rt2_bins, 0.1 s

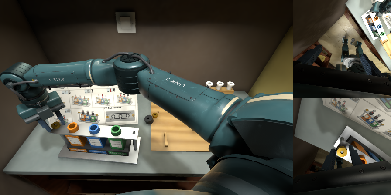R 545 46 142, 1 0 -100, 12 -99 0, 37. L 331 253 542, 0 0 -100, 0 -100 0, 110. Base. Head -35 41. Camera 98 -49 548, 61 -43 -66, -58 -82 0

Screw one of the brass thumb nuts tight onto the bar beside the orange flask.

0 128 128 128 128 128 129 202 128 128 128 128 128 128 0 128 128 128 128 128
